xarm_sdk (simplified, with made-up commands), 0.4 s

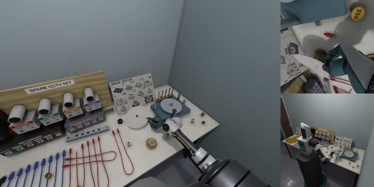R 483 -326 91, 81 59 -5, 8 -20 -98, 0, tips 15 40 124, 23 52 125, 6 52 124, -10 43 56, -22 42 51. Base. Camera 69 -44 738, 70 -35 -62, -45 -89 0
arm.set_servo_cartesian([483.3, -325.8, 91.3, -93.2, -12.0, -53.2])
arm.set_gripper_position(0)
arm.move_thumb(15.2, 40.4, 123.9)
arm.move_index(23.0, 52.0, 124.9)
arm.move_middle(6.2, 52.5, 124.3)
arm.move_ring(-10.0, 43.2, 55.8)
arm.move_little(-22.1, 42.3, 50.8)
base.move(0.0, 0.0, 0.0)

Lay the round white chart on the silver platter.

arm.set_servo_cartesian([483.4, -326.9, 121.2, -100.7, -27.2, -41.4])
arm.move_thumb(17.3, 53.7, 118.9)
arm.move_index(22.3, 44.8, 122.3)
arm.move_middle(5.7, 48.0, 122.0)
arm.move_ring(-10.2, 43.4, 55.7)
arm.move_little(-21.6, 41.9, 51.1)
base.move(-0.2, -0.2, 0.0)
